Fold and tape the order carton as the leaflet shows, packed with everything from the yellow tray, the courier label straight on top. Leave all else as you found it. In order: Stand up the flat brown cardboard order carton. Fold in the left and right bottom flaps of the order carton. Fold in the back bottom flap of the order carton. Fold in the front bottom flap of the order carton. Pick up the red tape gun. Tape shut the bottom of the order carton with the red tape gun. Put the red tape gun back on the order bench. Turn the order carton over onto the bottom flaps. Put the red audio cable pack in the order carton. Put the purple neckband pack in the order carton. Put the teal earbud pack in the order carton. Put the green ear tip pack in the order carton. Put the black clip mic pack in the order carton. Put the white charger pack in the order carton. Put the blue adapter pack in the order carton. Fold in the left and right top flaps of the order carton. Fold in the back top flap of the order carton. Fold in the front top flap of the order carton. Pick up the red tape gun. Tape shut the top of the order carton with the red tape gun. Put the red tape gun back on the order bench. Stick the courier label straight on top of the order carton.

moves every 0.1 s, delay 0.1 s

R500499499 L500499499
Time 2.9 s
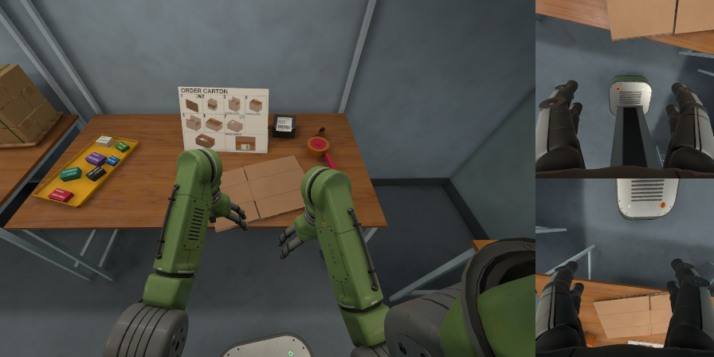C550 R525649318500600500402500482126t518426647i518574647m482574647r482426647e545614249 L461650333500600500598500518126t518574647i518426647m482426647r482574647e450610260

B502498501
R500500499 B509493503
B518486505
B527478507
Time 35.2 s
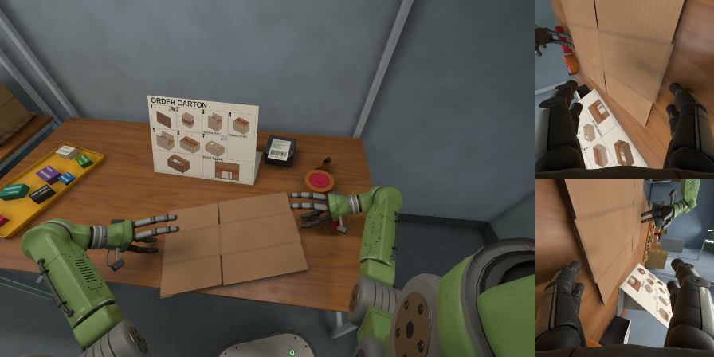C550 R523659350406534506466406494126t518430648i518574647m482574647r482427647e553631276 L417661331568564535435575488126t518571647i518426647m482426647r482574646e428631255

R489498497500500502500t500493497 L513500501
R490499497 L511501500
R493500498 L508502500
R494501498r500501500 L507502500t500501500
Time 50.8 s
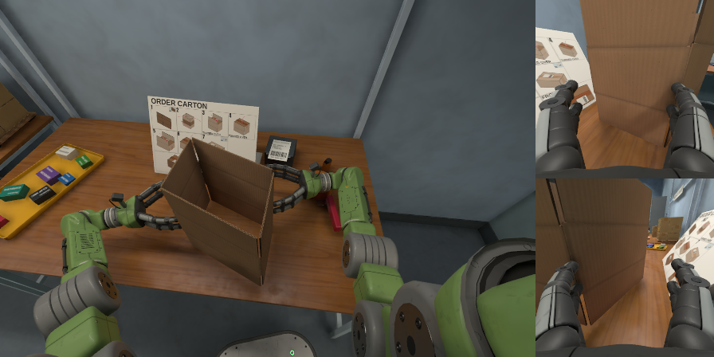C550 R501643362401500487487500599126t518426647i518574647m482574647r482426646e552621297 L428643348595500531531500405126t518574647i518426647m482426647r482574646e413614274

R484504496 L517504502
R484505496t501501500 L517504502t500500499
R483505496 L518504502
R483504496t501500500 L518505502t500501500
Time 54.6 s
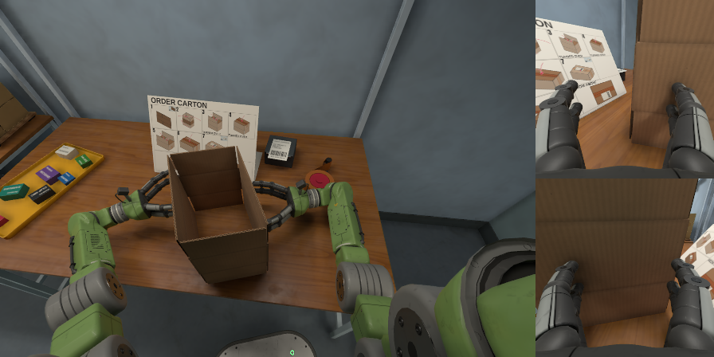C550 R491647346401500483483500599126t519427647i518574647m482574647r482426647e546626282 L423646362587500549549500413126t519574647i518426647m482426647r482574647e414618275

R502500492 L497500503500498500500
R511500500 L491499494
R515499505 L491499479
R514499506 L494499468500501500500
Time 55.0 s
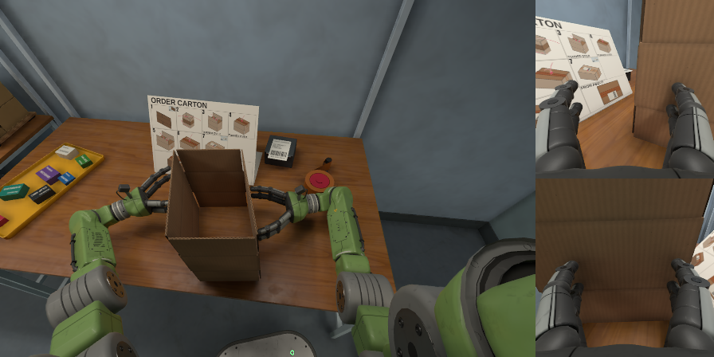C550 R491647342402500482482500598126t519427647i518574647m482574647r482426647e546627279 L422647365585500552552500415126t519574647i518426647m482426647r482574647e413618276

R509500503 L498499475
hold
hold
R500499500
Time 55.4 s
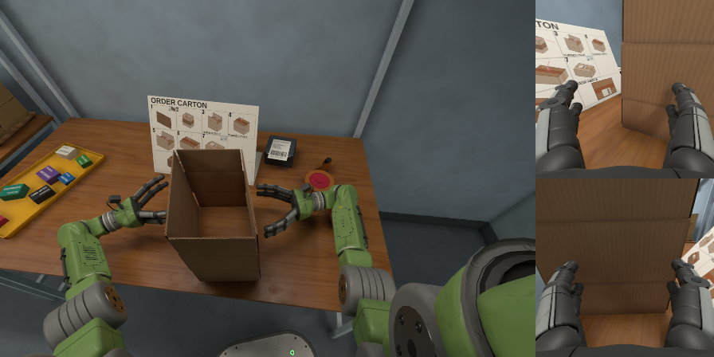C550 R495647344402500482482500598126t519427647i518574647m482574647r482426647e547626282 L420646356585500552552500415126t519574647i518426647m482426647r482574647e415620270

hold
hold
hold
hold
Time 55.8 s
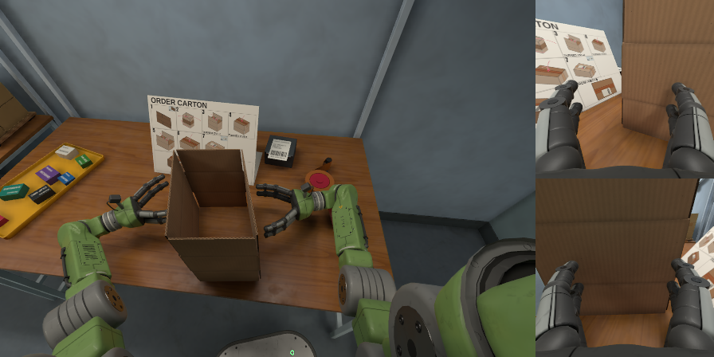C550 R495646344402500482482500598126t519427647i518574647m482574647r482426647e547626281 L420646356586500552552500414126t519574647i518426647m482426647r482574647e415620270

R501499499 L500499499
hold
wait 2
R490499497 L512499494500501500500
R480499496500499500500 L522499491500502500500
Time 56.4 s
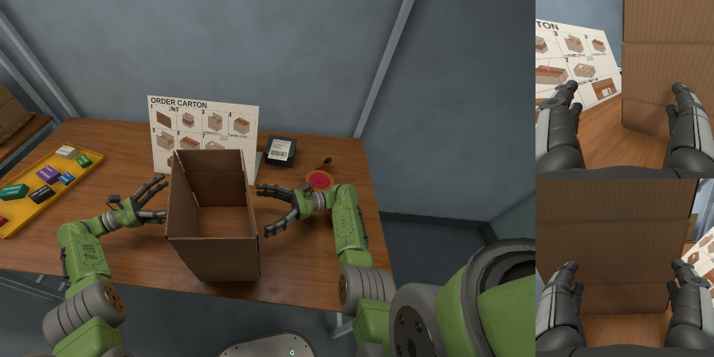C550 R495646344402500482482500598126t519427647i518574647m482574647r482426647e547626281 L420646356586500552552500414126t519574647i518426647m482426647r482574647e415620270

R483499495 L520499493
R491499498 L512499497
R496500503 L505500496
R497500507 L503500493
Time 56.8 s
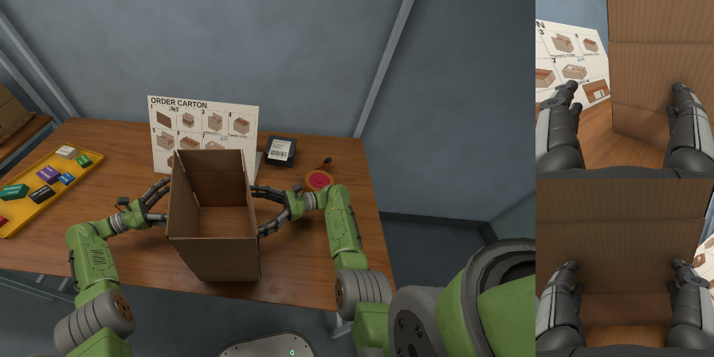C550 R488646343402500481481500598126t519425647i518574647m482574647r482425646e545626281 L427646353587500550550500413126t518574647i518426647m482426647r482574647e420622266

R497499508 L503500490
R497499509t499501500 L504500489r500500499
R497500509r500502500 L505499490t500500499
R498500508 L504500491
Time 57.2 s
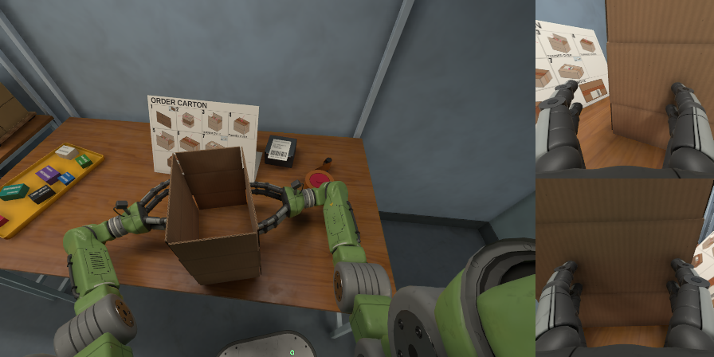C550 R488646347402500481481500598126t519425646i518573647m482573647r482425646e546626284 L427646350587500549549500413126t519574647i518426647m482426647r482574647e421623264

R501500505t500502501i500501500m500501500r500503501 L499500493r500501500
R507499502 L493500496
R517499502r500501501 L484499496
R523499504t500499500r500499500 L478499495
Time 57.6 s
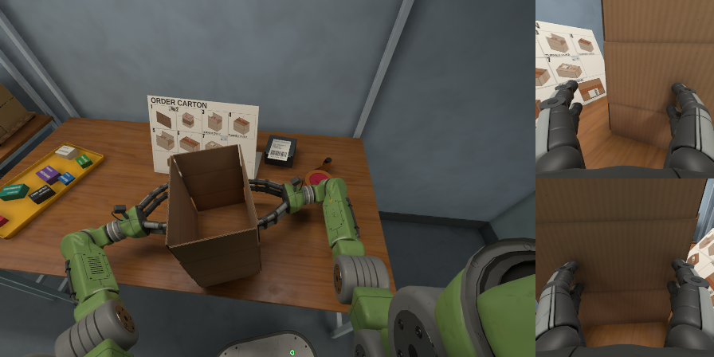C550 R489646349402500481481500598126t518427647i518574647m482574647r482427647e547625287 L425647347587500550550500413126t519574646i518426647m482426647r482575646e420623262

R516500503 L485499496
L495499498
hold
hold
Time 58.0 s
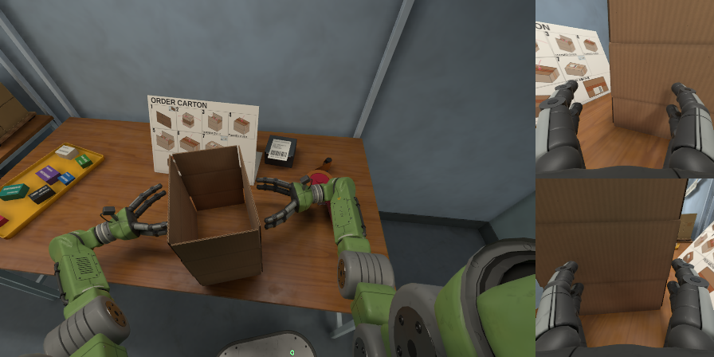C550 R495646351402500481481500598126t518426647i518574647m482574647r482426647e548624289 L420646346587500550550500413126t519574646i518426647m482426647r482574646e418622263

R491499486500496500500 L506499515500497500500
R482499475500493500500 L512499529500494500500
R483499480 L512499523500495500500
R489499491 L510500509
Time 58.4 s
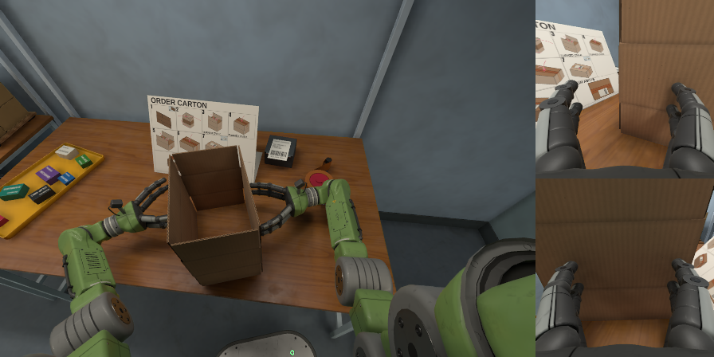C550 R490646344403500476476500597126t518426647i518574647m482574647r482426647e546625286 L423646354584500554554500416126t519574646i518426647m482426647r482574646e419623265

R495499497500502501500 L508499503500502500500
R499500499500504501500 L508499502500505500500
R500500499500506500500t500501500i500499500m500499500 L508499503500505500500
R500499499500506500500 L507499503500505500500
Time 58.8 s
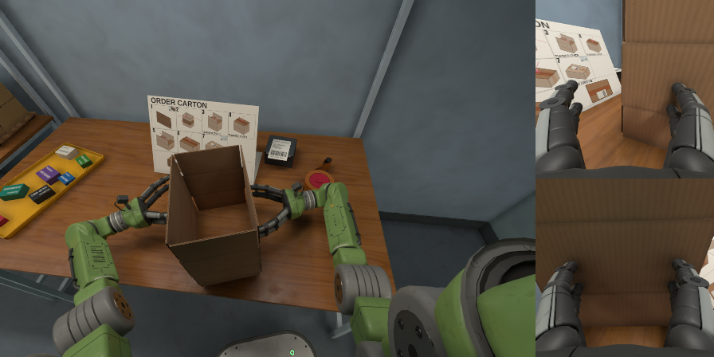C550 R488646343402500479479500598126t518425647i518575647m482575647r482426647e545626283 L426646355587500550550500413126t519574646i518426647m482426647r482574646e419622267

R503499499 L502499501r500499500
R509500500r500501500 L494500498
R518500502500501500500 L484500496
R523500503 L479499496
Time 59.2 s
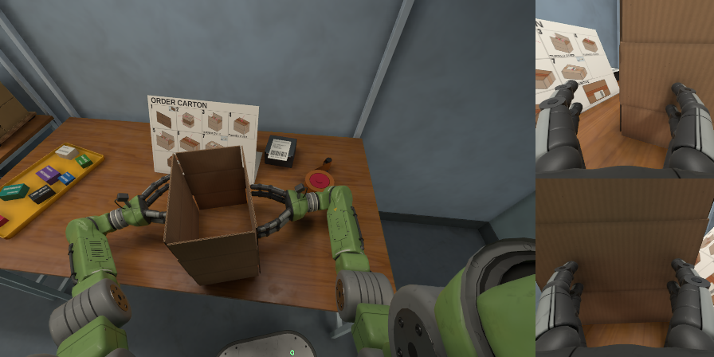C550 R491646344401500484484500599126t518426647i518574647m482574647r482426647e546627279 L424647356588500547547500412126t519574646i518426647m482426647r482573646e417621270

R516499502 L485498497
L495499498
hold
hold
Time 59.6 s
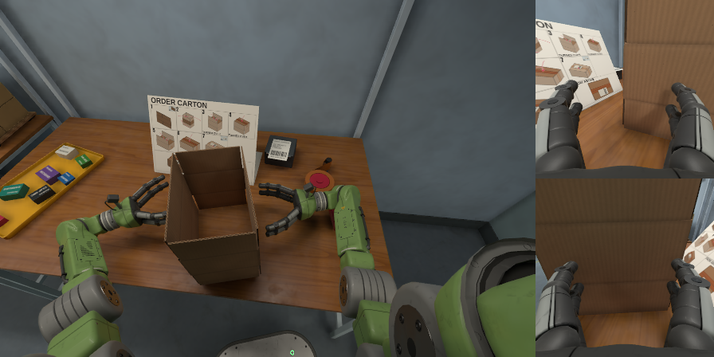C550 R496646345401500485485500599126t518426647i518574647m482574647r482427647e548626280 L419646355588500547547500412126t519574646i518426647m482426647r482573646e413619272

R500498499e500501501 L501497499e498495503
R500494499e500497501 L500493499e498490503
R501488499e500490501 L500488499e499487502
R501483499e500486501 L501482499e500486501
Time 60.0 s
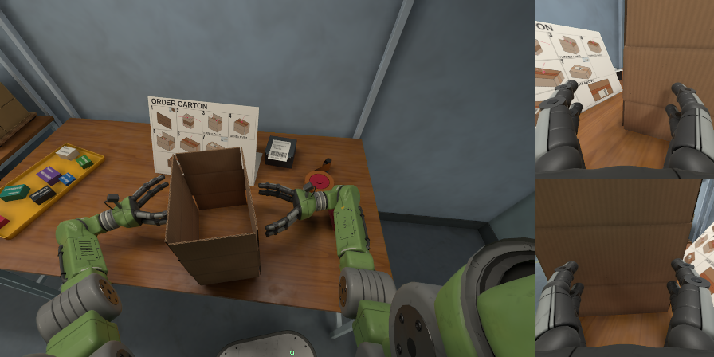C550 R496646345401500484484500599126t518426647i518574647m482574647r482427647e548628280 L419646355588500547547500412126t519574646i518426647m482426647r482573646e412619272

R501479499e500484501 L501479499e501485500
R501480499e500484501 L501480499e500484501
R500483499e500484502 L501483499e499484501
R500485499e500484502 L501485499e499484502
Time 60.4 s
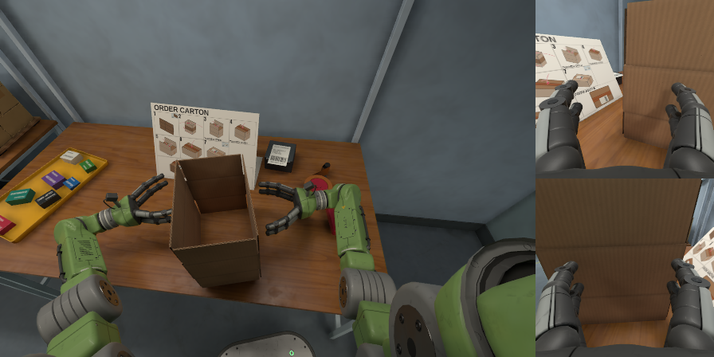C550 R496645345401500484484500599126t518426647i518574647m482574647r482427647e548628280 L419645355588500547547500412126t519574646i518426647m482426647r482573646e413619272

R500484499e500484502 L501484499e499484502
R501483499e500484501 L500482499e499484501
R501484499e500484502 L500483499e499484501
R501483499e500484502 L501483499e499484501
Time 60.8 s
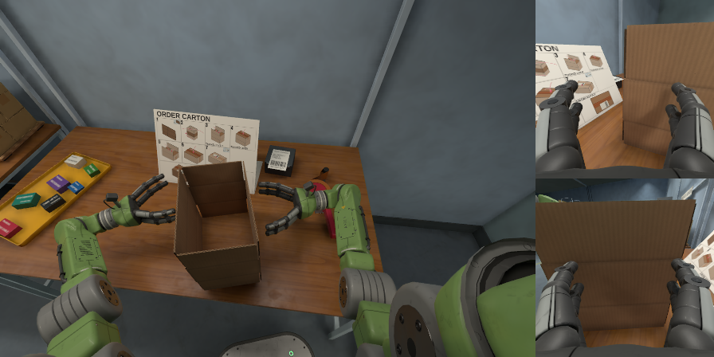C550 R496645345401500484484500599126t518426647i518574647m482574647r482427647e548628280 L419645355588500547547500412126t519574646i518426647m482426647r482573646e413619271

R501484499e500484502 L501484499e499484501
R500483499e500484501 L501483499e499484501
R500484499e500484502 L501484499e499484501
R501483499e500484502 L501483499e499484501
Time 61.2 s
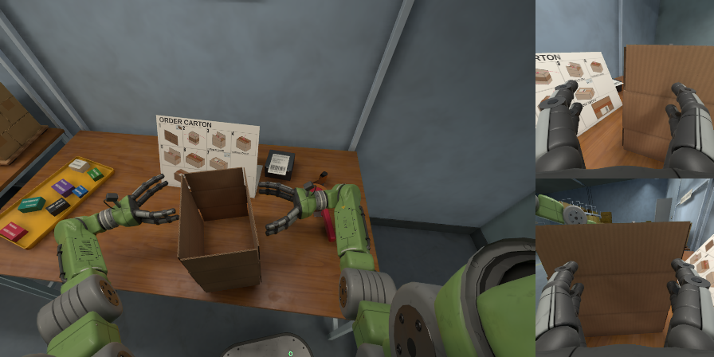C550 R496645345401500484484500599126t518426647i518574647m482574647r482427647e548628280 L419645355588500547547500412126t519574646i518426647m482426647r482573646e413619271

R501484499e500484502 L501484498e499484502
R501484499e500484502 L500484498e499483502
R500484499e500484502 L500484499e499484502
R500484499e500485501 L501483499e499484502
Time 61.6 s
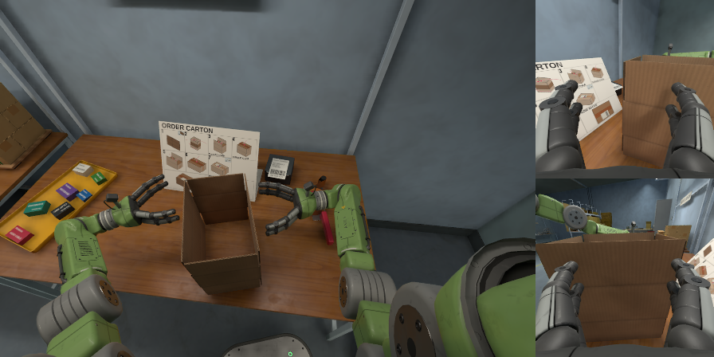C550 R496645345401500484484500599126t518426647i518574647m482574647r482427647e548628280 L419645355588500547547500412126t519574646i518426647m482426647r482573646e413619271

R501484499e500485501 L501483499e499484501
R501483499e500484502 L501483499e499485501
R501484499e500484502 L501484499e499485501
R500484498e500485502 L501484499e499484502
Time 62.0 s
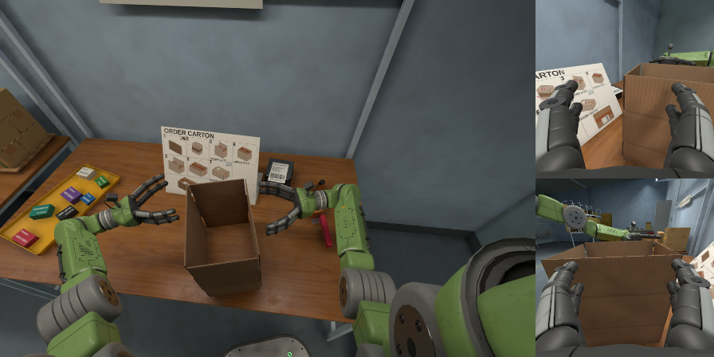C550 R496645345401500484484500599126t518426647i518574647m482574647r482427647e548628280 L419645355588500547547500412126t519574646i518426647m482426647r482573646e413619271

R501485499e500485502 L501485499e499484502
R501489499e501485503 L500488499e498485503
Re501490503 Le497490503
R500498499e501496502 L501498499e498496502
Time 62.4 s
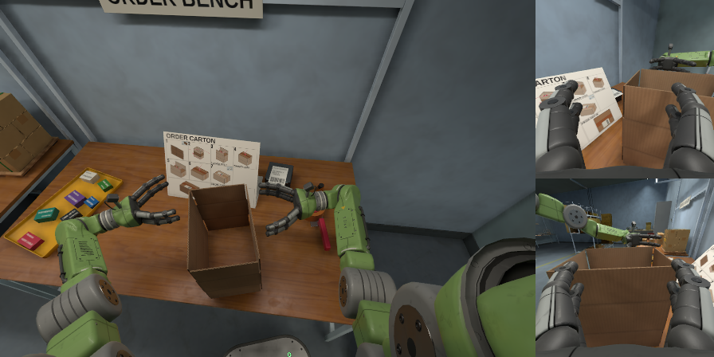C550 R496646345401500484484500599126t518426647i518574647m482574647r482427647e548627281 L419646355588500547547500412126t519574646i518426647m482426647r482573646e412618272

R500499499e500500501 Le500500501
Re500500502 Le499500501
hold
hold
B495496503
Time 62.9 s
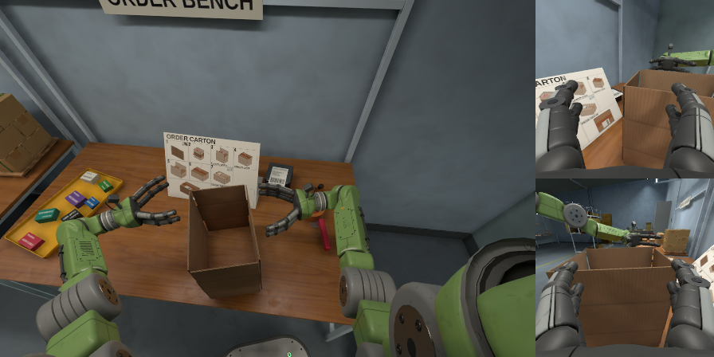C550 R496647345401500484484500599126t518426647i518574647m482574647r482427647e548627280 L419647355588500547547500412126t519574646i518426647m482426647r482573646e412618272

B489491507
B487490508
B492494505
hold
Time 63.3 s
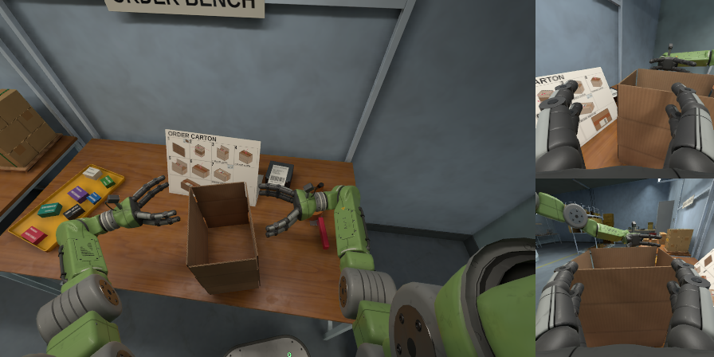C550 R496646344401500484484500599126t518426647i518574647m482574647r482427647e548627280 L419647354588500547547500412126t519574646i518426647m482426647r482573646e413618272

L498501502
hold
hold
hold
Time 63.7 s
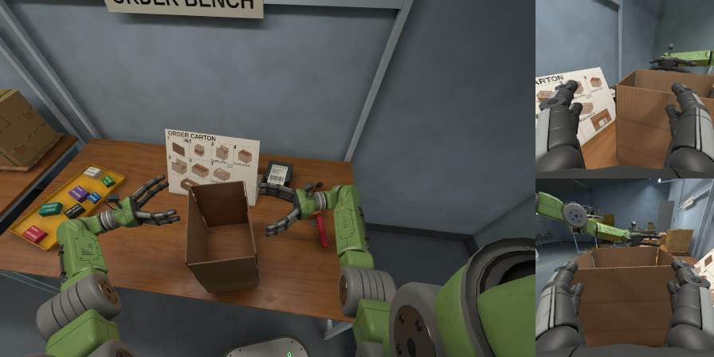C550 R496647345401500484484500599126t518426647i518574647m482574647r482427647e548627280 L419647355588500547547500412126t519574646i518426647m482426647r482573646e413618272

hold
hold
hold
hold
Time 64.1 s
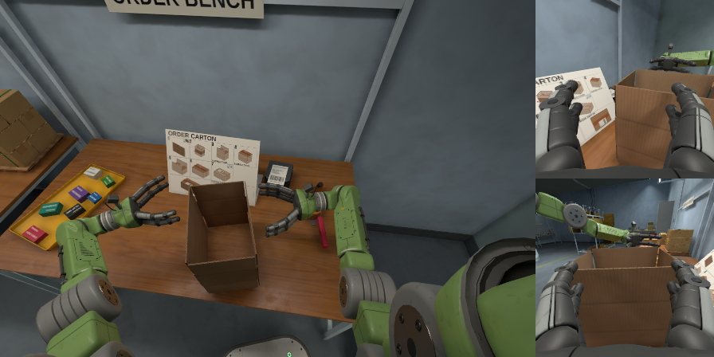C550 R496646345401500484484500599126t518426647i518574647m482574647r482427647e547627281 L419646355588500547547500412126t519574646i518426647m482426647r482573646e412618272

R497493505502501494500t500503500i500497500m500497500r500503500 L496487510497497507500
R494486509504502488500t500509500i500492500m500492500r500508500 L493474518495495513500
R493482510505503485500t500512500i500488500m500488500r500512500 L495468519494494516500
R493483509505503485500t500510500i500489500m500489500r500511500 L498471516493495517500
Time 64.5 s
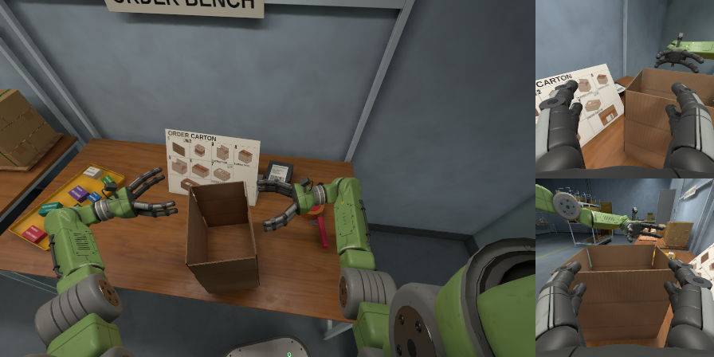C550 R495643347402512486486498599118t518433647i518567647m482567647r482433647e548626279 L418640360585513551551502414126t519574646i518426647m482426647r482573646e414616271

R492484508505503485500t500507500i500489500m500489500r500511500 L501472514493496517500
R491485509505503485500t500505500i500489500m500489500r500511500 L503474514493497517500
R489487510505503485500t500505500i500489500m500489500r500511500 L506478512493497517500
R488488510505503485500t500506500i500489500m500489500r500511500 L508479510494497517500
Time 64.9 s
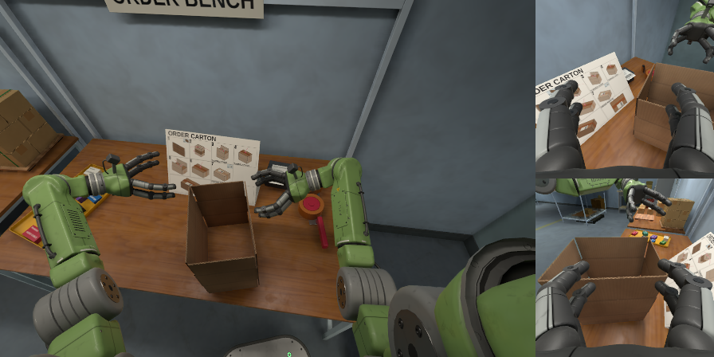C550 R490637352407535492489494599094t518443647i518553647m482553647r482447647e545622280 L417630367575539553555506417126t519574646i518426647m482426647r482573646e417610272

R487489509505503486500t500507500i500489500m500489500r500511500 L511481506495498518500
R487490508505502486500t500508500i500489500m500489500r500511500 L512483502495499518500
R486492508505502485500t500509500i500495500m500495500r500505500 L513488499496498518500
R486495508506503485500t500509500i500495500m500495500r500505500 L513491496497498518500
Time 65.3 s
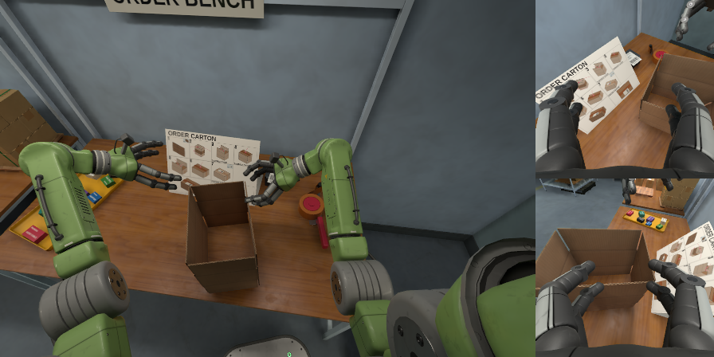C550 R485634356416555498491489599071t518452647i518540647m482540647r482460647e543619282 L421623369560562551555515418126t519574646i518426647m482426647r482573646e422606274

R485496508506503485500t500509500i500496500m500496500 L514495492498498518500
R485498507505503486500t500499500i500499500m500499500r500501500 L514497488498497518500
R485500507506502486500t500507499i500487498m500487498r500513498 L514501482499497518500
R485502506506502485500t500503500i500499500m500499500r500501500 L516504475500498518500
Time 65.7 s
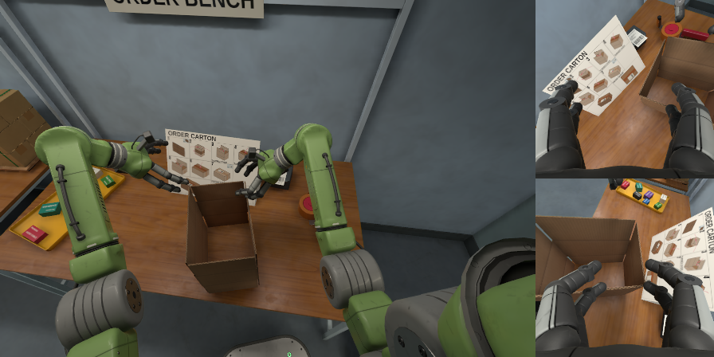C550 R478634360430571506492483598061t518459647i518536647m482537647r482463647e538616285 L426622366539577551553527420126t519574646i518426647m482426647r482573646e430606270

R485504506506503485500t500501500i500500499m500500499r500500499 L519507467500499518500
R485506506506503485500t500501500i500505500m500505500r500495500 L523508460501500518500
R486507506505503486500 L526509455501501516500
R486508507505503486500 L527509453501502514500
